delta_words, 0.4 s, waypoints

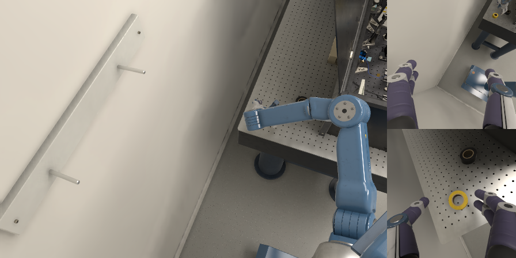R 201 1199 716, 35 74 58, 65 26 -72, 87, tips 0 -53 146, 12 52 147, -12 52 147. L -238 826 -53, -4 80 60, 100 1 6, 126, tips 0 75 145, 12 -74 147, -12 -74 147. Camera 1304, -9 88 47, 100 10 0

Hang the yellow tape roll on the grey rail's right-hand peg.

R down 28 tipnear 10 ccw 23 tipright 17 open 1t500500500i500500500m500500500 L right 0 tipaway 0
